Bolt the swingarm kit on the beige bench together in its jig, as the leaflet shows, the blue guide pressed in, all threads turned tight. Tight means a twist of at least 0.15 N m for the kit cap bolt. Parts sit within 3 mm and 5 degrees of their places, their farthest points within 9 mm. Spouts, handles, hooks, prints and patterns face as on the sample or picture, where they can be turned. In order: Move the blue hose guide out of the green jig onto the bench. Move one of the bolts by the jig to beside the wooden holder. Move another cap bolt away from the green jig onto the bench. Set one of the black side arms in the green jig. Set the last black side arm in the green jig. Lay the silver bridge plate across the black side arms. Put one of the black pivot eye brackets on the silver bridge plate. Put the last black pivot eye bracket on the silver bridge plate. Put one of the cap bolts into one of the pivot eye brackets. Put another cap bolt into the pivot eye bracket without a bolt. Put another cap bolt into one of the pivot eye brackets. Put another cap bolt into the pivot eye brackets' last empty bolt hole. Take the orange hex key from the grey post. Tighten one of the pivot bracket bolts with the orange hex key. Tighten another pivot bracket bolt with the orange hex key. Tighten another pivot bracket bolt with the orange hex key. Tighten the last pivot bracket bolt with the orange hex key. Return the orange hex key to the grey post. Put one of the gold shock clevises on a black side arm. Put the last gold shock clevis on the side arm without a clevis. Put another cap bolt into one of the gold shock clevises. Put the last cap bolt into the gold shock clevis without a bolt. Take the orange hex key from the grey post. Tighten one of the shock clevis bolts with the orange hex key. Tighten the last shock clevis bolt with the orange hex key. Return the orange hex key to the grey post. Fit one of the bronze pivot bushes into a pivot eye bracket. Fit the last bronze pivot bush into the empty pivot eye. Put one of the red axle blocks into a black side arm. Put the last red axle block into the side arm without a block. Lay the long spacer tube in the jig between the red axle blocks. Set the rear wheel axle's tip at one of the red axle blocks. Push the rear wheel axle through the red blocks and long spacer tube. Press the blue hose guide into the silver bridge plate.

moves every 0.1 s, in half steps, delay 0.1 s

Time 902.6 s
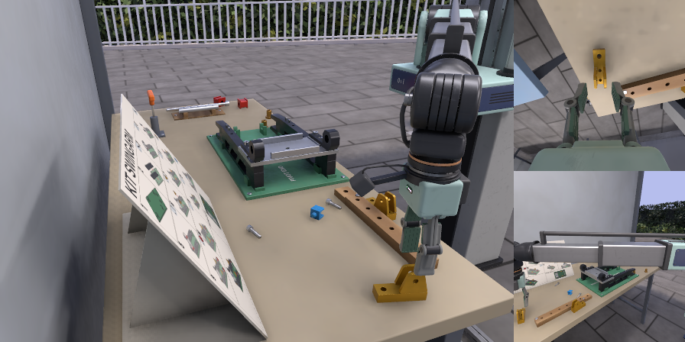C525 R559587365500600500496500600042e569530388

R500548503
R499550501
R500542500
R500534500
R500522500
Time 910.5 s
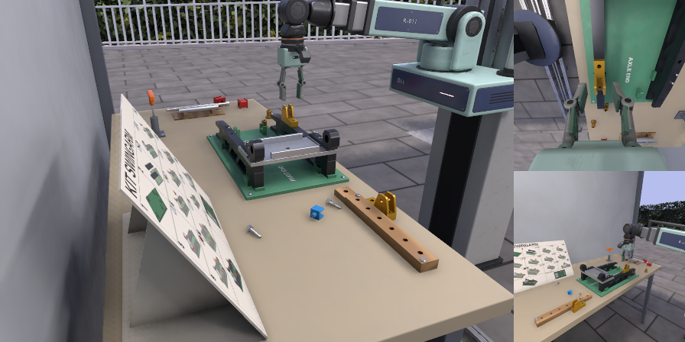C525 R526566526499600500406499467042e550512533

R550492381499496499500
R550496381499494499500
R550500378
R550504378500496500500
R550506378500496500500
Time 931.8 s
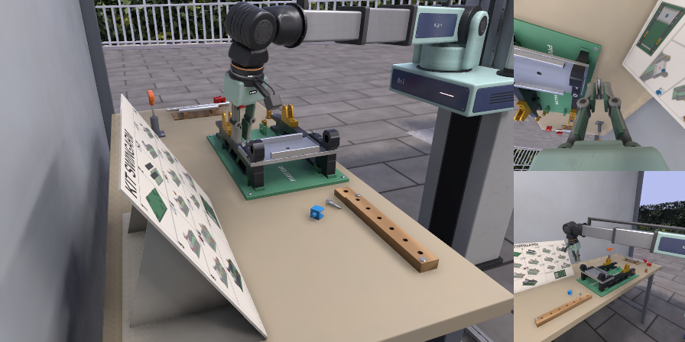C525 R492567448485596524420503440011e519514450

R485464595537504528500
R485466595537502528500
R485470598537502528500
R484474599537502528500
R484476602537502531500
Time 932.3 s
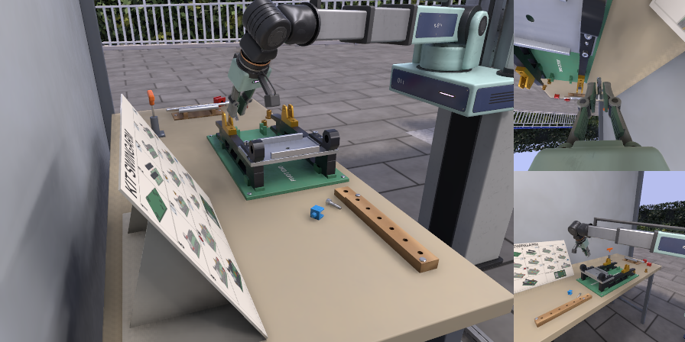C525 R489559468468581549419503442011e526514457

R484480605537502531500
R484488610536502529500
R481498619534502528500
R483526615528500522500
R487558596517500514500
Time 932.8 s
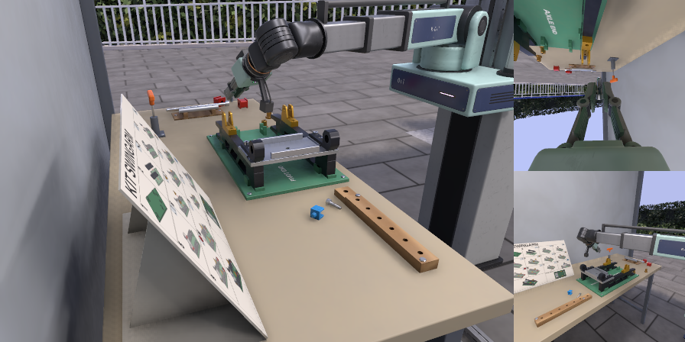C525 R485555492454556568417501444011e531524469

R492584565509500506500
R496598533
R499588510
R500568500
R500542500
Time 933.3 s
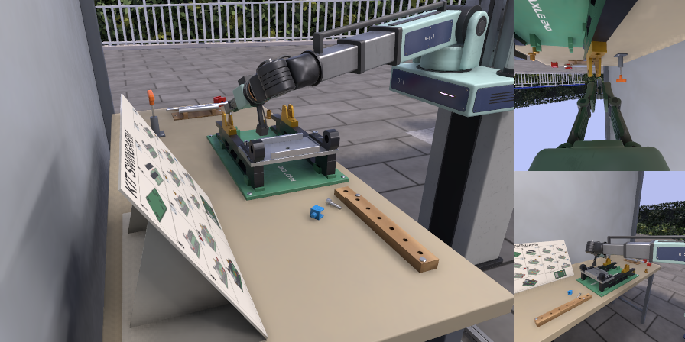C525 R484572506450547573417500444011e532542479

hold
hold
hold
hold
R501506499
R501512499499500501500
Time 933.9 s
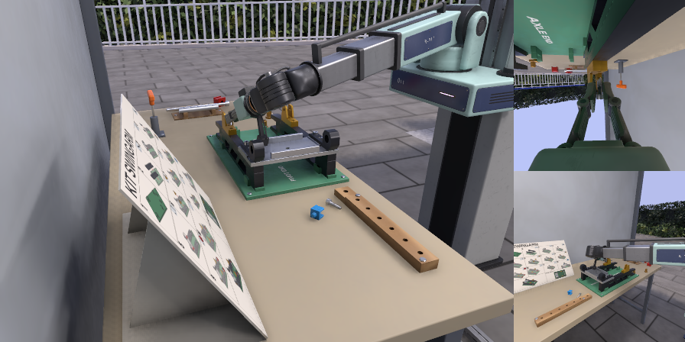C525 R484577506451548573417500444011e532546479

R501516499
R500514500
hold
hold
hold
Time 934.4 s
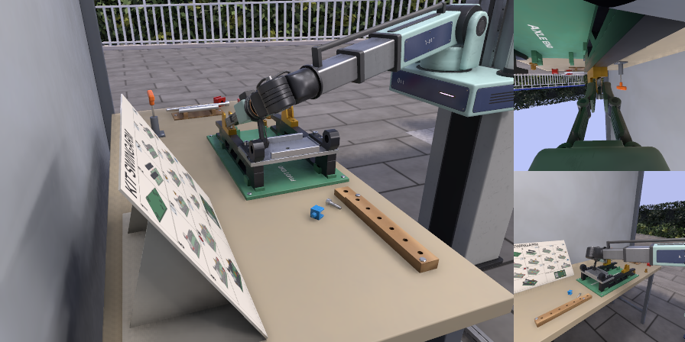C525 R484579506450548572417499444011e532548479

hold
R500506500
R500510500
R499514499
R499512499
hold
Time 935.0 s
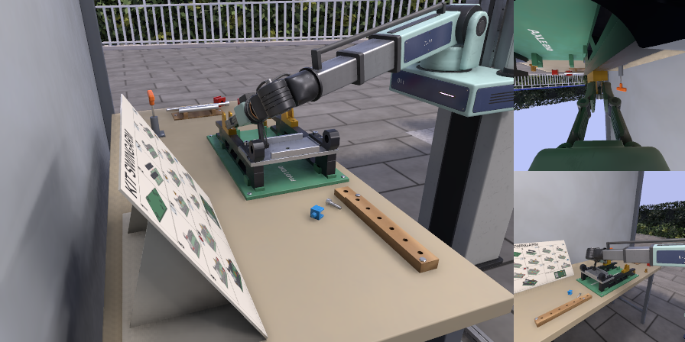C525 R484581506450548572417499444011e532549479

R500504500
hold
hold
R500504500500500500510
R500504500500500500507
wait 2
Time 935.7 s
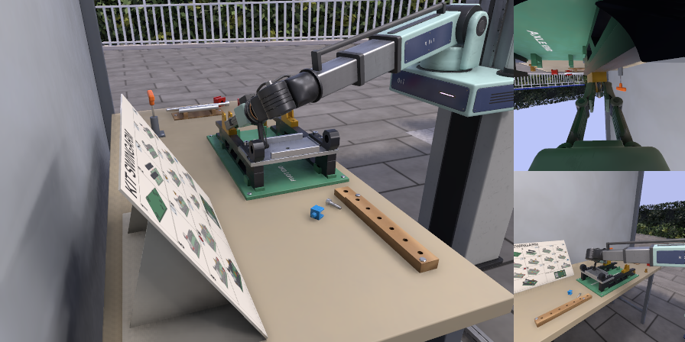C525 R483581505450547573417499444021e532550478

R500494500
R500476500
R501448501
R501424501
R501420501
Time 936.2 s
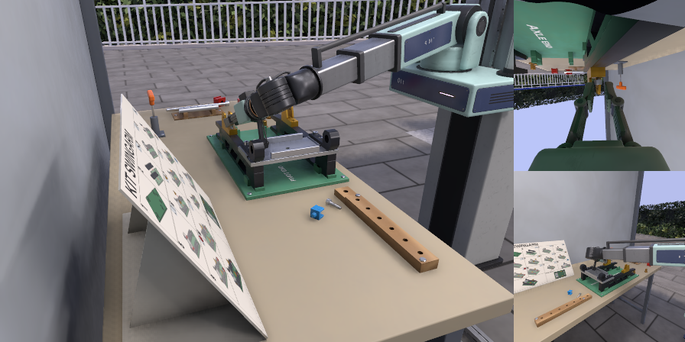C525 R484578505450547573417499444019e532547478

R499430501
R500452500
hold
hold
hold
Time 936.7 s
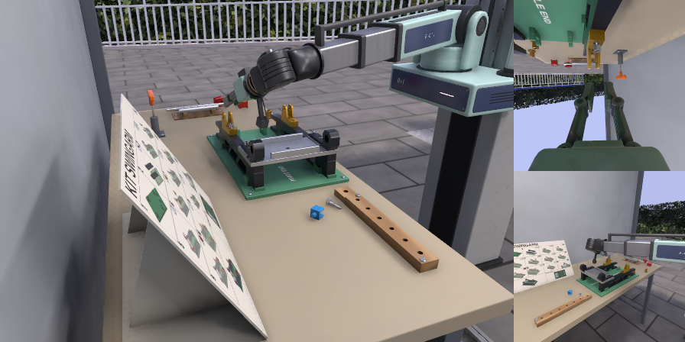C525 R484565506450548572417499444019e532536479

hold
B500496500
B500484500
B500468501
B500453501
B499445501
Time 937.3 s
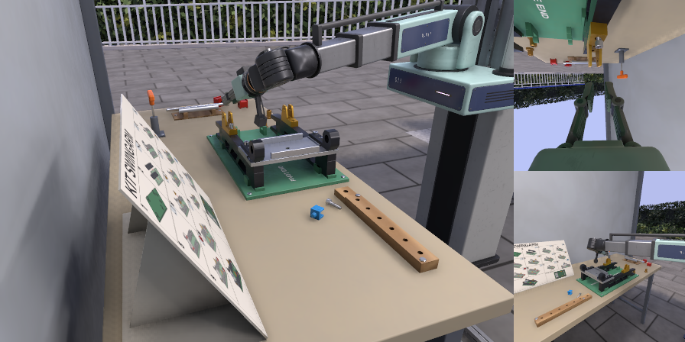C525 R482565511450547573417499444019e530536484

R499500501 B499443501
B500448501
B500459500
B500474500
hold
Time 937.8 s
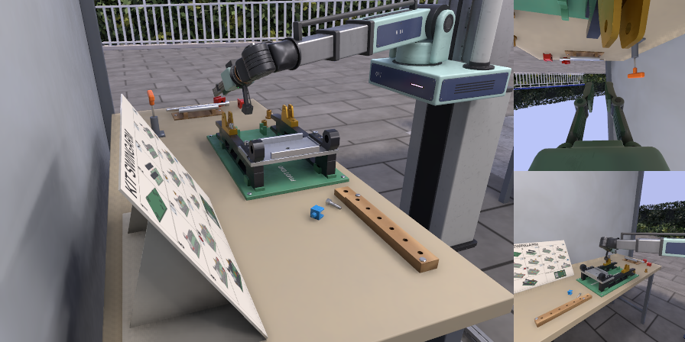C525 R473565537450548572418499443019e522536510

hold
hold
hold
hold
hold
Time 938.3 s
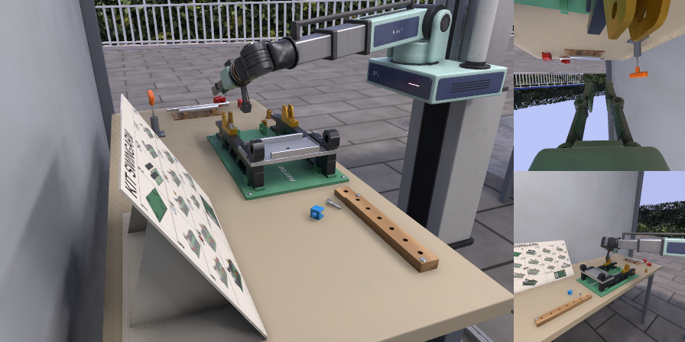C525 R472565538450547572418499443019e521536512

R504496493494504503500
R510490487489506506500
R517490477479512510500
R521492470472516512500
R525496463466522514500
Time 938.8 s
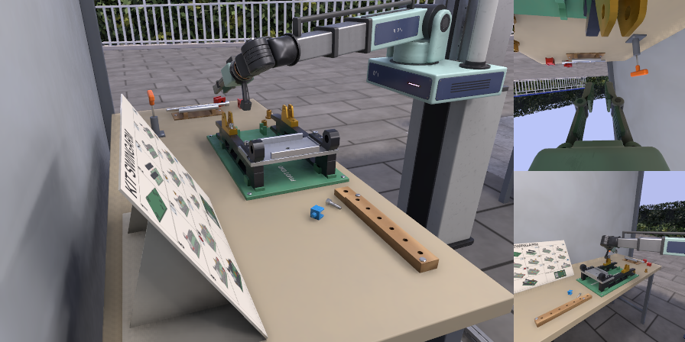C525 R474563536451551571415491448019e522533511

R527498459465524516500
R529500459463526517500
R529502459463526514500
R529502459463528514500
R528502457465528513500
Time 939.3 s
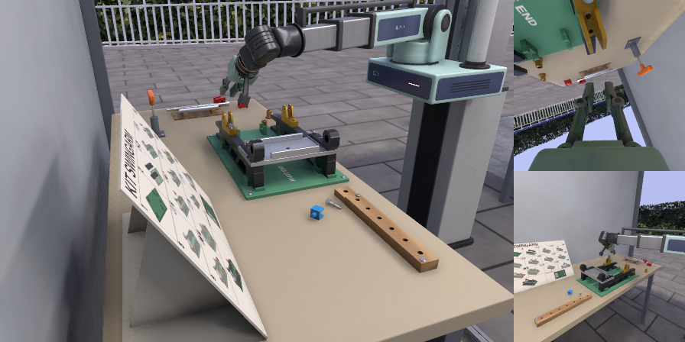C525 R480563527457564564410470469019e524527507

R529502456466530512500
R529504456466530512500
R529504456466532512500
R529504459468532510500
R529504459469534509500
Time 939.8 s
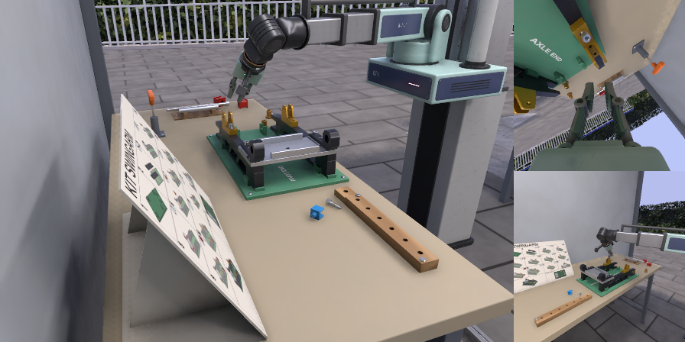C525 R486564517463575555410456500019e526522503

R529506459469534509500
R529506456469536509500
R529506456469536506500
R531504454470536505500
R531506457470536505500
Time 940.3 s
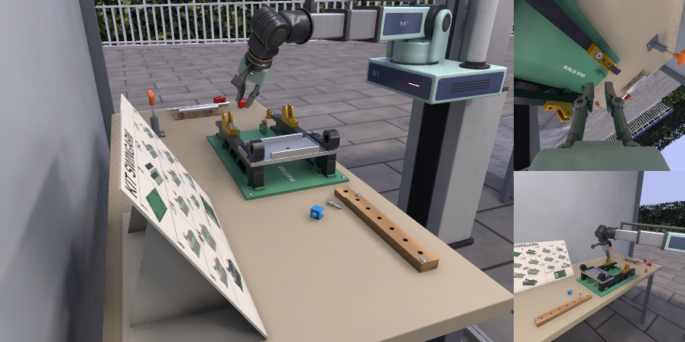C525 R493565508471585545417454533019e528518499

R531506457473538504500
R529506456473540504500
R531506454473540502500
R531506454473540502500
R532506456475540500500
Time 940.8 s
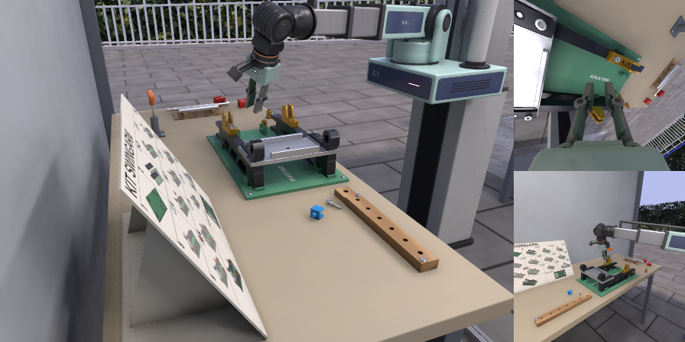C525 R499566498480592534433462564019e529516496

R531508454476540499500
R531508454477540497500
R531508454477542497500
R531506454479542496500
R532506453479542496500
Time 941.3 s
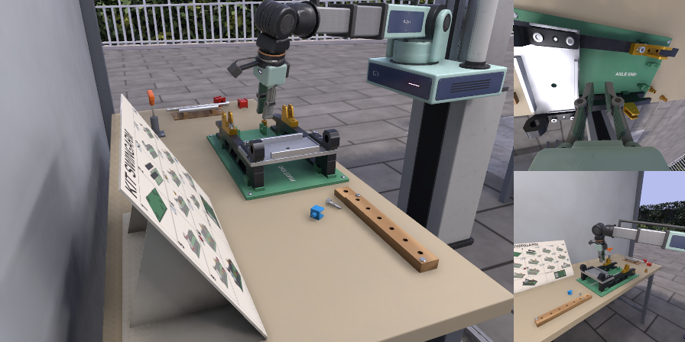C525 R506568488489597522457476587019e530514493

R532508453480542495500
R534508452482542493500
R534508452482542490500
R534508452482544490500
R534508452482544490500
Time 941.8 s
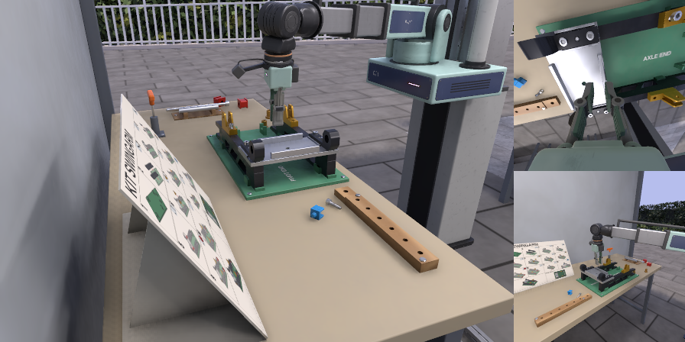C525 R513569478499600510486490599019e531514490

R534510452483544489500
R535510450484542487500
R535510450486542486500
R535510447487542485500
R535510447487544485500
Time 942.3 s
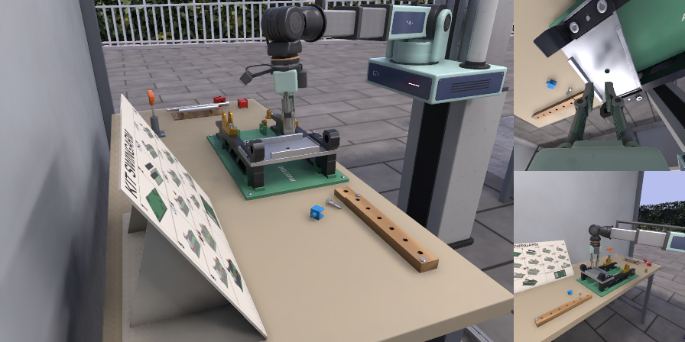C525 R521571467508600496518502598019e533516487

R536510446489544483500
R538512447489542483500
R538512445490542482500
R541514442491542480500
R543516436491542477500
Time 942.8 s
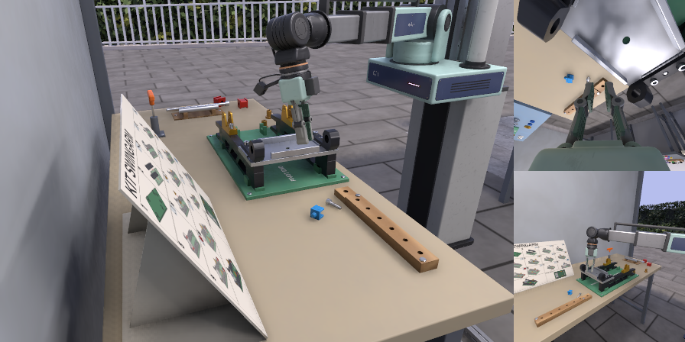C525 R528574455518597484549505587019e535519483

R547522432493540479500
R553534423493534482500
R554548419494526486500
R542570440
R521586470499506496500
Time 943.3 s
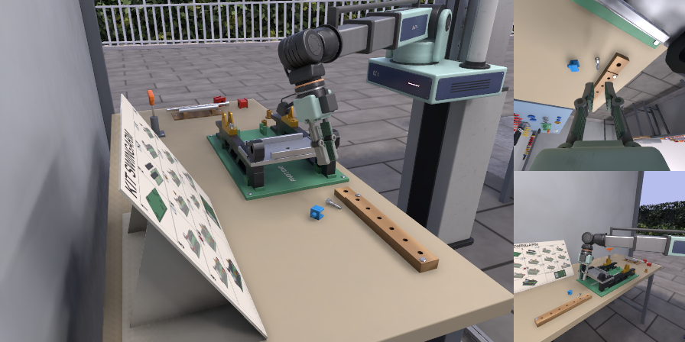C525 R539581439525593474570501571019e540526475

R506578491
R500558500
R500532500
hold
hold
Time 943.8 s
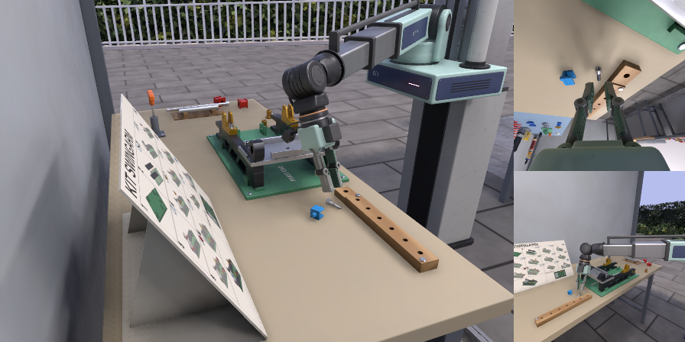C525 R541594437526593473571501570019e541539472

hold
R496512501
R496524501
R496536501
R499538501
R499534501
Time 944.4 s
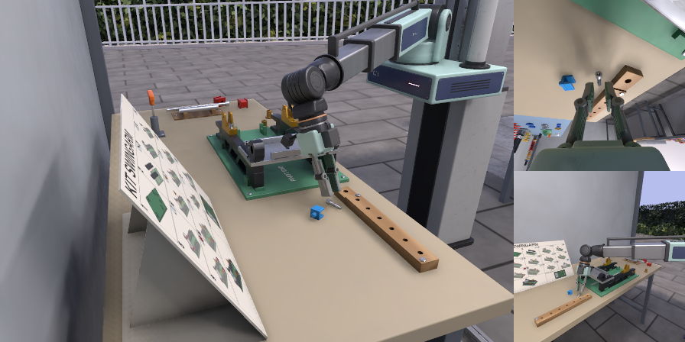C525 R540598437526593473571500570019e541542472

R500526500
R500516500
hold
hold
hold
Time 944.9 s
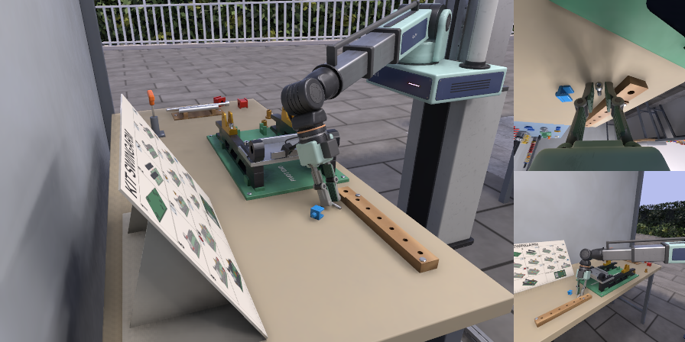C525 R540603437526593473571501570019e541547472

R500500500500500500481
hold
hold
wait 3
R500490500
R500472500
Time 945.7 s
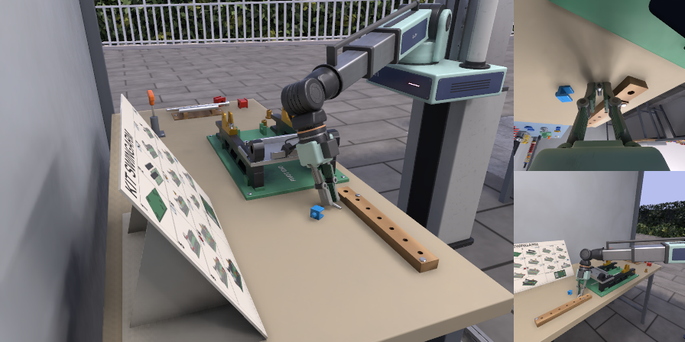C525 R540603437526593473571500570012e541547472

R500442500
R500414500
R499394510504500504500
R496386527511500511500
R493396547519498521500
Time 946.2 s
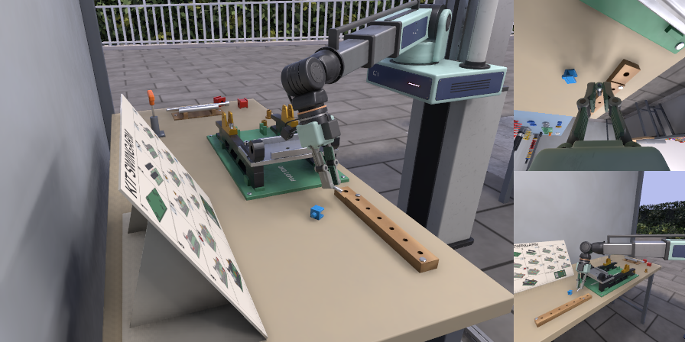C525 R540590437525593474571501570012e541535472

R492414562524498527500
R491434572527498532500
R489448576529498534500
R488458578530498535500
R488464578531498534500
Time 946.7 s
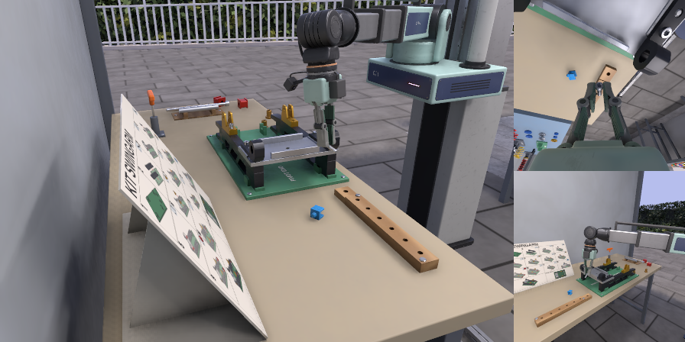C525 R538572450507599490570502571012e549517476

R487470579531498534500
R488472581531498534500
R488476581531498534500
R488478581531498534500
R488482581531498534500
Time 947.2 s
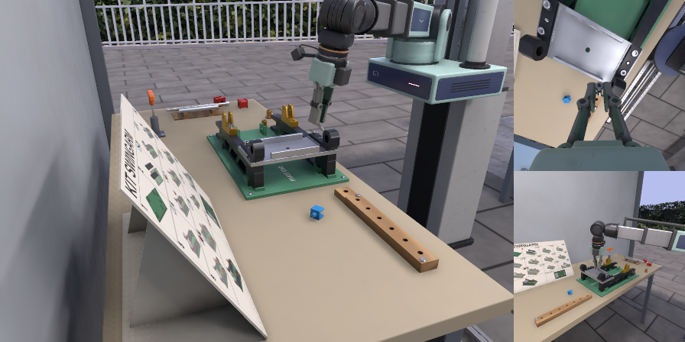C525 R536565468482597513568503573012e560512481

R489484582531498534500
R489486582533498535500
R488488584533498535500
R488492586531500534500
R488494589531500534500
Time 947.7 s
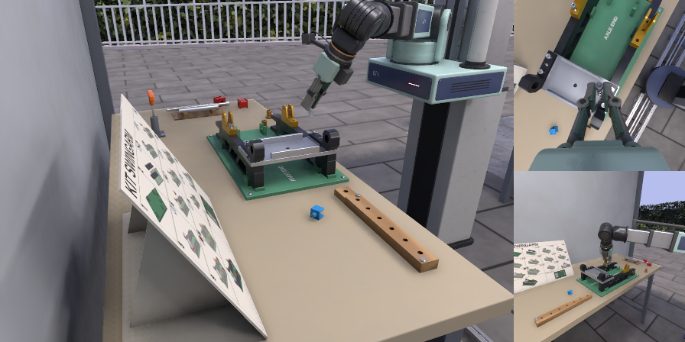C525 R533561486458584535566502575012e570515487

R487500591531500534500
R487504593531498534500
R488514598530498532500
R487528605529498531500
R490546599524500524500
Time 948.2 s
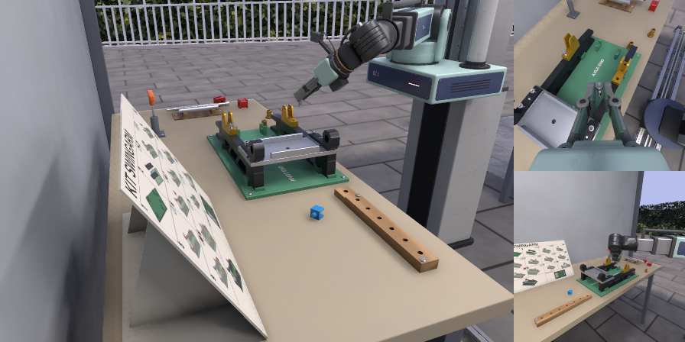C525 R531561506439561551565501576012e578527498

R491564581516500515500
R493566552
R496556527
R499538510
R501520501
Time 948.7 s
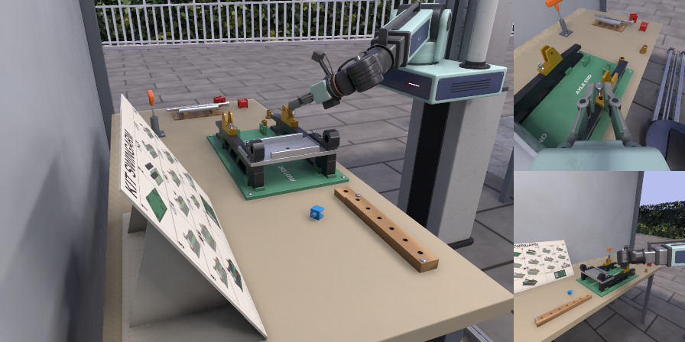C525 R529573522433547558565500576012e581542509

hold
hold
hold
R500504500
R500510500503502500500
R500514500
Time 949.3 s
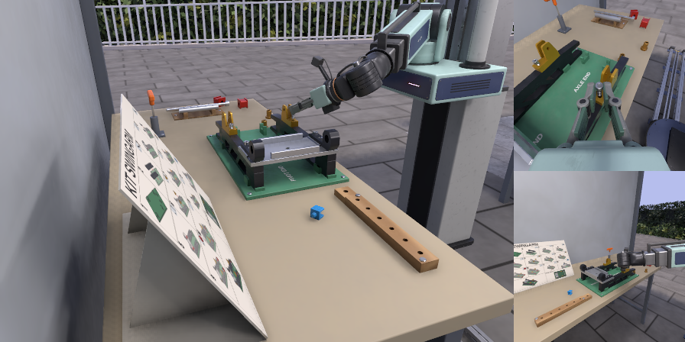C525 R529576522433547557565500576012e581544510

R500514500
hold
hold
hold
R500504500
R500510500
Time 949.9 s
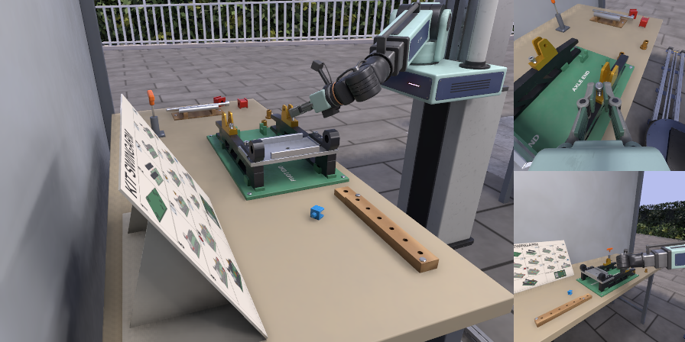C525 R529578522434547559566499575012e580547509

R500514500
R500512500
R500508500
hold
hold
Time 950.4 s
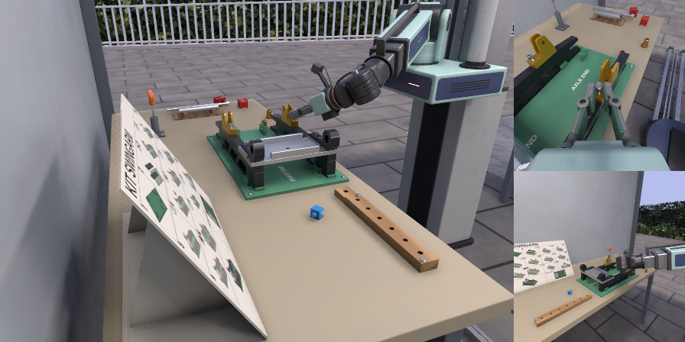C525 R529580522434547559566499575012e580548509

hold
R500500500500500500523
hold
hold
hold
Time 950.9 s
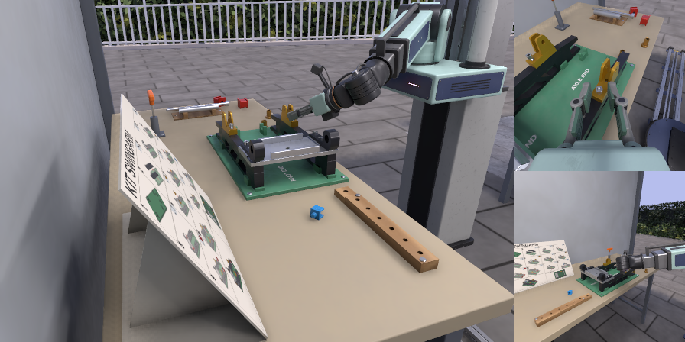C525 R529581522434547558566499575035e580548509

R500498500
R500482500
R499462501
R486438506494500497500
R468422510490502496500
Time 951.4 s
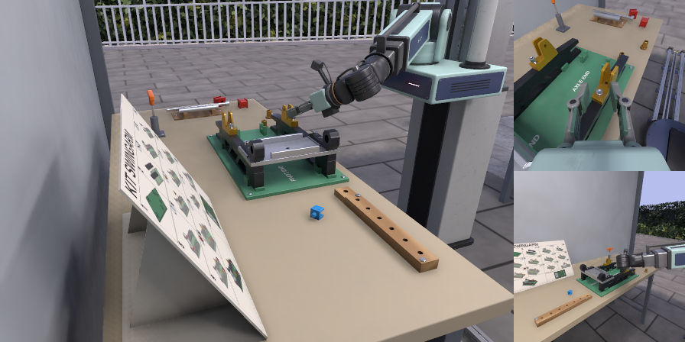C525 R529577522434547558566499575035e580546509

R439422519482504490500
R414432528474508486500
R394448533469510483500
R384460535466510483500
R382470535466512483500
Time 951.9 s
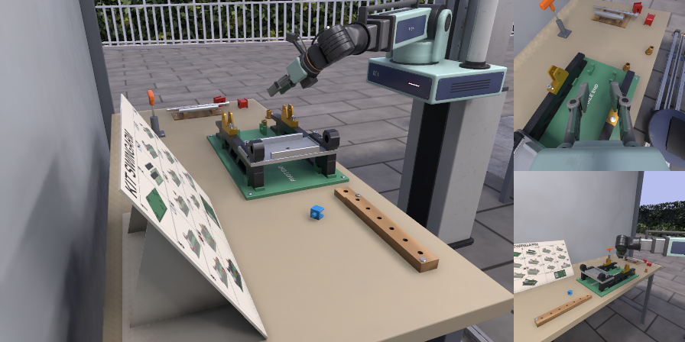C525 R513562527442562552570506571035e566528515

R380476536464512482500
R379482538466514480500
R379486538467514479500
R379490538469514480500
R379490538469514480500
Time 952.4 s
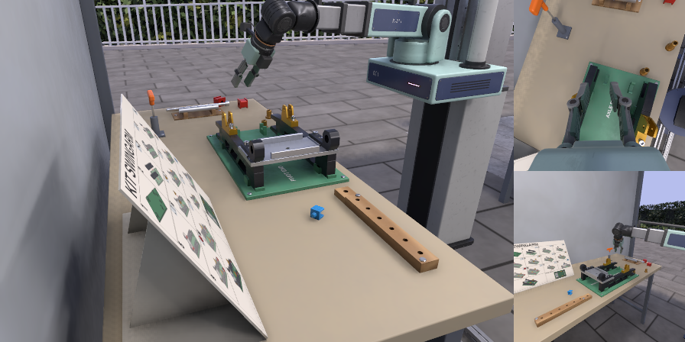C525 R487558535457582538578512561035e536514526

R379494538470514479500
R379496538472516478500
R379498538473516479500
R379500538473516479500
R379502538474516478500
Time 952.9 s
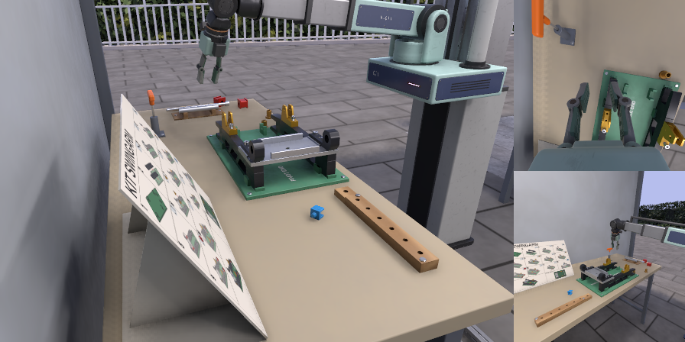C525 R461557544475594523586512549035e501507539

R379506538476516479500
R377508536479514479500
R379510538479514479500
R379512538480514480500
R380516539483512483500
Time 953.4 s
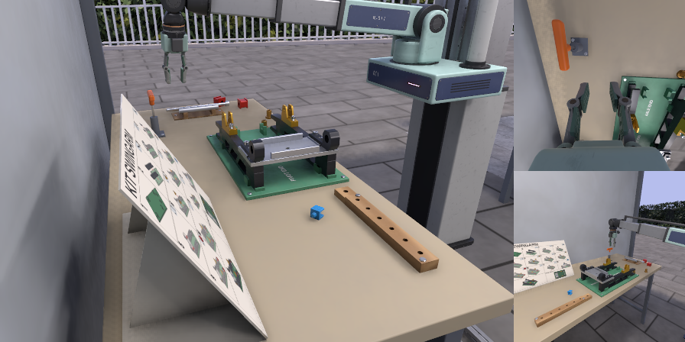C525 R434558552492599507593505537035e466504552

R390520535489508489500
R407526529493504493500
R437530519
R466530509499502499500
R487520504
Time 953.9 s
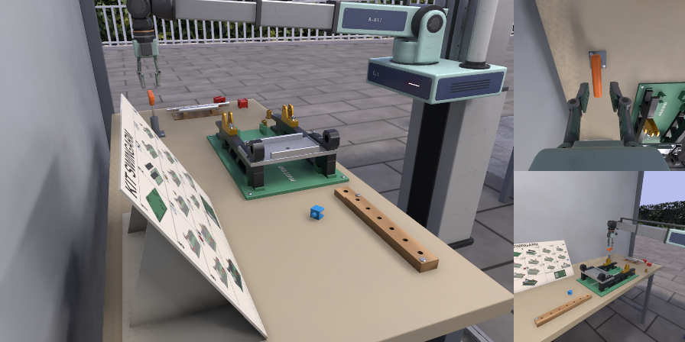C525 R414563559500600500595500533035e439508563

hold
hold
R500500500
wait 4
R501500499
hold
hold
